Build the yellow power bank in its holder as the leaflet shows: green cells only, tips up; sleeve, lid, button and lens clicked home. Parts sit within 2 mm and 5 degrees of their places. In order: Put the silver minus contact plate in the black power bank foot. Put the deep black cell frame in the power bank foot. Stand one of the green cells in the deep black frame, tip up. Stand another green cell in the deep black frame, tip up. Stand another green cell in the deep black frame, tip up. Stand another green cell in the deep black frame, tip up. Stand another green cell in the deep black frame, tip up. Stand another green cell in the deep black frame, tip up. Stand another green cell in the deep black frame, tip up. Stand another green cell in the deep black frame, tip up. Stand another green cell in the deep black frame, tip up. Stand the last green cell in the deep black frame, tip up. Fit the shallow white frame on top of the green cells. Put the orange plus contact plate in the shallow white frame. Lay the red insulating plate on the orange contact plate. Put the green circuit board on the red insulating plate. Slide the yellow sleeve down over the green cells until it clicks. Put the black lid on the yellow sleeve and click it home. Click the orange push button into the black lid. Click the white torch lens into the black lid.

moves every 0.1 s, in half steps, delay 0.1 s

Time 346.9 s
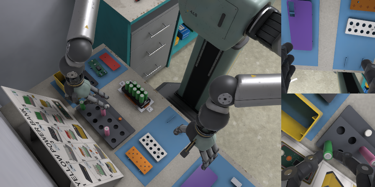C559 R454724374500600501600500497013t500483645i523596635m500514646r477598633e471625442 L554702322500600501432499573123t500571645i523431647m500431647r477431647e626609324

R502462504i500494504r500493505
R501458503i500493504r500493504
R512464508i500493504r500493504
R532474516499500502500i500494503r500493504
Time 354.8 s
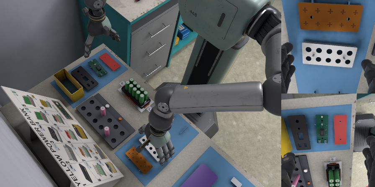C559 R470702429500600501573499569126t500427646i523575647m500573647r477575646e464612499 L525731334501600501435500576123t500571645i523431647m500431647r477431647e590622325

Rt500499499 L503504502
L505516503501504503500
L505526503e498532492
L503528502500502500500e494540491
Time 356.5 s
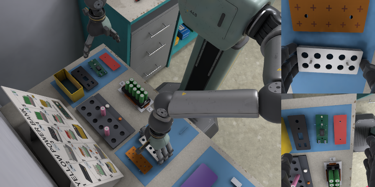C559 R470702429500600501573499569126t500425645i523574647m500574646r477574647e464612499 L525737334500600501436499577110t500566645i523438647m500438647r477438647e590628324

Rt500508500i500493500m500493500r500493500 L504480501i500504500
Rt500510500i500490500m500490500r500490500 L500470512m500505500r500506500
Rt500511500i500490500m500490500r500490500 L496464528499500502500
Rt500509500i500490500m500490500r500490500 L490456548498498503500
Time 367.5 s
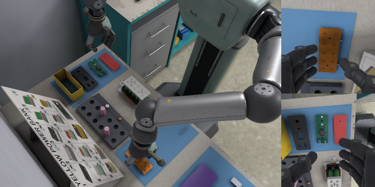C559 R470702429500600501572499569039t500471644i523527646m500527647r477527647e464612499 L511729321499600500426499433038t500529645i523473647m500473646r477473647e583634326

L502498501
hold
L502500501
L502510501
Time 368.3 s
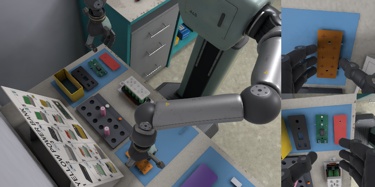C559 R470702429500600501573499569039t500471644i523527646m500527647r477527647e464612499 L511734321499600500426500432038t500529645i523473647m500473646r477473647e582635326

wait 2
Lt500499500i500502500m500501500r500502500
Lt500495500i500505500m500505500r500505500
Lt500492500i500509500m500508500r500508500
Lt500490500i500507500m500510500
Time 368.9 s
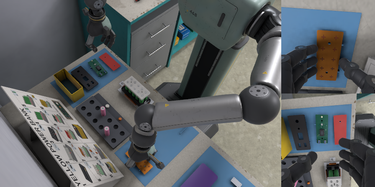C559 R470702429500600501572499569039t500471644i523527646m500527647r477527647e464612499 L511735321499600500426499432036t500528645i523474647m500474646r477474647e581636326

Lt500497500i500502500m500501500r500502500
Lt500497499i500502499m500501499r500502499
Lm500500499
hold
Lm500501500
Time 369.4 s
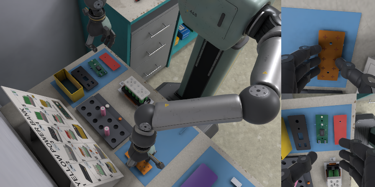C559 R470702429500600501573499569039t500471644i523527646m500527647r477527647e464612499 L511735321499600500426499432025t500522645i523479646m500479646r477479646e581636326

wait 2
L503484502
L503472507
L502468526
L501470546
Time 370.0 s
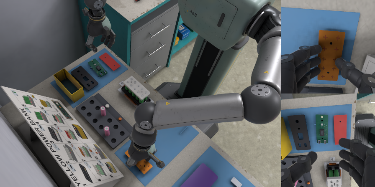C559 R470702429500600501572499569039t500471644i523527646m500527647r477527647e464612499 L511731323499600500426499432025t500522644i523480646m500479646r477479646e582633326

L499472559
L499474567e487478513
L498474568e486466517
L501474568e483474518
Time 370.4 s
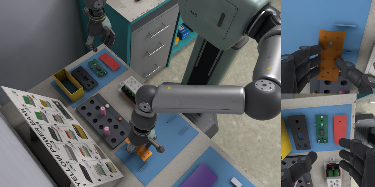C559 R470702429500600501573499569039t500471644i523527646m500527647r477527647e464612499 L511726334499600500426499432025t500522644i523480646m500479646r477479646e582630327

L501474568e483484515
L501476568e483486515
L501474568e480472523
L502476566e477468528
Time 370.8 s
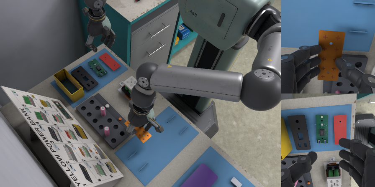C559 R470702429500600501573499569039t500471644i523527646m500527647r477527647e464612499 L510721349499600500426499432025t500522644i523480646m500479646r477479646e579625330

L501474568500498500500
L501474568
L501474568
L499474567e476474532
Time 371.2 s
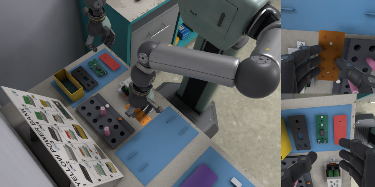C559 R470702429500600501573499569039t500471644i523527646m500527647r477527647e464612499 L510716364499600500427499432025t500522644i523480646m500479646r477479646e575619335

L501478568501500498500e476468537
L502484570e475478534
L500494572
L499506567
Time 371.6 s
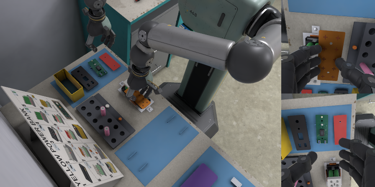C559 R470702429500600501573499569039t500471644i523527646m500527647r477527647e464612499 L509711381500600500427500432025t500522644i523480646m500479646r477479646e568613344

L500512558
L502514544
L503508524502500501500
hold
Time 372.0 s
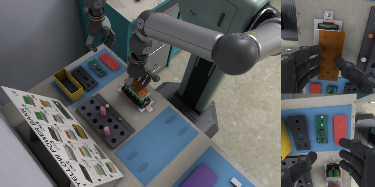C559 R470702429500600501573499569039t500471644i523527646m500527647r477527647e464612499 L509714392501600500427500432025t500522644i523480646m500479646r477479646e563615348

hold
L503498499
hold
L503504499500498500500
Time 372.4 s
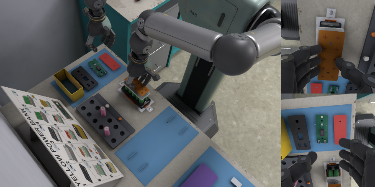C559 R470702429500600501572499569039t500471644i523527646m500527647r477527647e464612499 L509714393500600500427500432025t500522644i523480646m500479646r477479646e563616348

L504508498
L504508498
L503504499
L503506499
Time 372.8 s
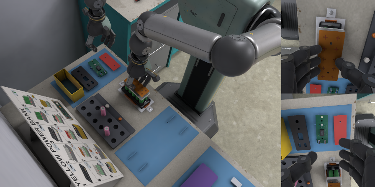C559 R470702429500600501573499569039t500471644i523527646m500527647r477527647e464612499 L509716393501600500428501431025t500522644i523480646m500479646r477479646e562617348

L503508499
hold
hold
hold
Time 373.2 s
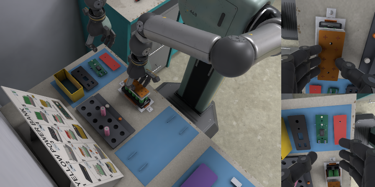C559 R470702429500600501573500569039t500471644i523527646m500527647r477527647e464612499 L509717393500600500428500431025t500522644i523480646m500480646r477480646e562617348

L504498501
L504492501
L503492499
hold
hold
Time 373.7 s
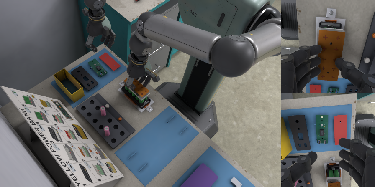C559 R470702429500600501573499569039t500471644i523527646m500527647r477527647e464612499 L509716392501600500428501431025t500522644i523480646m500480646r477480646e563617348

hold
L503498499501500498500
hold
L503500502
L503502502
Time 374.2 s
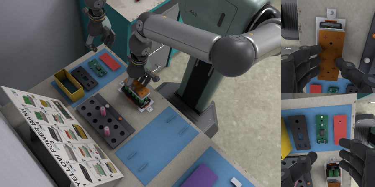C559 R470702429500600501573499569039t500471644i523527646m500527647r477527647e464612499 L509716392501600501428502431025t500522644i523480646m500480646r477479646e562617348

L503506499
L503508499
hold
hold
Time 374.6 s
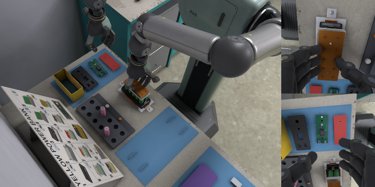C559 R470702429500600501573499569039t500471644i523527646m500527647r477527647e464612499 L509717393501600501428502431025t500522644i523480646m500480646r477479646e562618348

hold
L503502499t500499500i500501500m500500501r500501500
L503506499t500502500i500497500m500497500r500498500
Lt500506500i500494500m500494500r500494500
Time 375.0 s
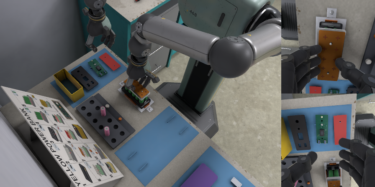C559 R470702429500600501573499569039t500471644i523527646m500527647r477527647e464612499 L509718393501600501428502431025t500522644i523479646m500479646r477479646e562618348

Lt500507500i500493500m500493500r500493500
hold
hold
Lm500499500
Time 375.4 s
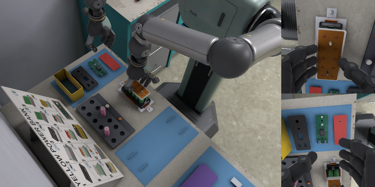C559 R470702429500600501573499569039t500471644i523527646m500527647r477527647e464612499 L509718393501600501428502431038t500528644i523472646m500473646r477472646e562618348

R504500501 L504496501
R508516505 L504482501
R514534512 L505468496
R518556519 L520464477
R522572524499500502500 L537470458
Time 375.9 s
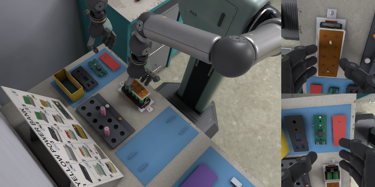C559 R472706430500600501572499569039t500471644i523527646m500527647r477527647e463614500 L509715392501600501428502431038t500529644i523472646m500473646r477472646e563616348

R527578525 L551476440e561478454
R527578525 L562478428
R520562520e491526496 L563480426
R515542514499500502500 L563480426500502500500
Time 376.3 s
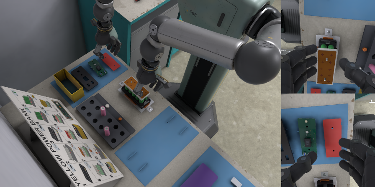C559 R477725436500600501572500569039t500471644i523527646m500527647r477527647e460624500 L521709378501600501428501431038t500529644i523472646m500473646r477472646e580611335

R509520508 L563480426
L562480428e581490467
L560482431e579476482
L553482437e571476490
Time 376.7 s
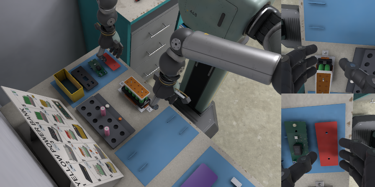C559 R478729438499600500572501569039t500471644i523527646m500527647r477527647e459625500 L534705362500600501427501432038t500529644i523472646m500473646r477472646e599608328

L541486453e554490490
R502498501 L530490465e537498491
L517494482
hold
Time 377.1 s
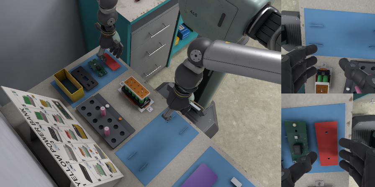C559 R478729438499600500572501569039t500471644i523527646m500527647r477527647e459625500 L542702353500600501427501432038t500529644i523472646m500473646r477472646e608607327

hold
hold
Lt500501500
Lt500507503i500489503m500493502r500489503
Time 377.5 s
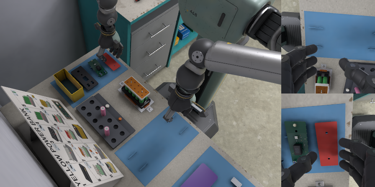C559 R478729438499600500572501569039t500471644i523527646m500527647r477527647e459625500 L542702352501600501427501432038t500529644i523472646m500473646r477472646e609607327

Lt500522505i500465502m500478504r500465502
Lt500537503i500447495m500464502r500447495
Lt500536499i500441482m500462498r500441483
Lt500529496i500458481m500473496r500458481
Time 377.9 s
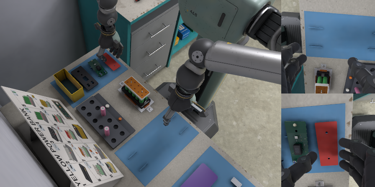C559 R478729438499600500572501569039t500471644i523527646m500527647r477527647e459625500 L542702352501600501427501432090t500553650i523431647m500446651r477431647e609607327

Lt500518496i500479488r500482489
Lt500510497i500490493r500490492
Lt500504498i500495496
R502500501 Lt500501499
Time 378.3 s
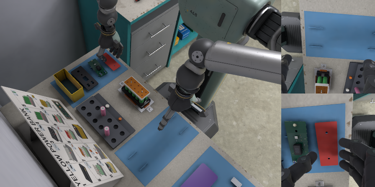C559 R478729438499600500572501569039t500471644i523527646m500527647r477527647e459625500 L542702352501600501427501432126t500575646i523399630m500426647r477400631e609607327

R502510501e496518495
R502522501e493532493 Li500498498
R502526501e493528493
R502524501
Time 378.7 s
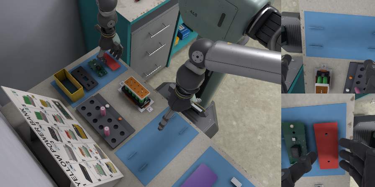C559 R478733438499600501572500569039t500471644i523527646m500527647r477527647e458628500 L542702352501600501427501432126t500575645i523399631m500426647r477397629e609607327

hold
R503502502
hold
Rt500503500i500497500m500496500r500497500
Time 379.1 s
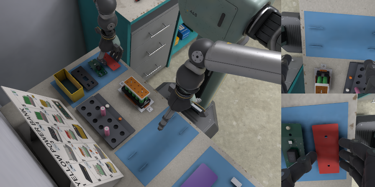C559 R478735438499600500572501569039t500471644i523527646m500527647r477527647e458631500 L542702352501600501427501432126t500575645i523399631m500426647r477397629e609607327

Rt500506500i500493500m500493500r500493500
Rt500509500i500490500m500490500r500490500
Rt500509500i500495500m500495500r500495500
Rt500504500i500495500m500495500r500495500
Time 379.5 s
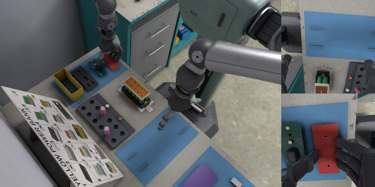C559 R478735438499600500572501569025t500477645i523520647m500520647r477520647e458631500 L542702352501600501427501432126t500575645i523399631m500426647r477397629e609607327

Rt500501500i500499500m500499500r500499500
Rt500502499i500498499m500498499r500498499
hold
hold
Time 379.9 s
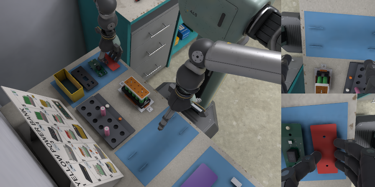C559 R478735438499600500572501569022t500479644i523518646m500518646r477518646e458631500 L542702352501600501427501432126t500575645i523399631m500426647r477397629e609607327

Rt500502500i500499500m500498500r500499500
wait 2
Rr500499500
R503496499t500499500m500501500r500501500
R503490499t500495500i500504500m500504500r500504500
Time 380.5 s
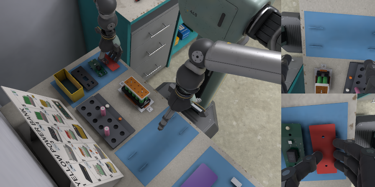C559 R478735438499600500572501569018t500481644i523517646m500517646r477517646e458630500 L542702352501600501427501432126t500575645i523399631m500426647r477397629e609607327

R502486501t500491501i500509501m500509501r500509501
R502484501t500491501i500510501m500509501r500509501
R503488499m500507500
R503494499
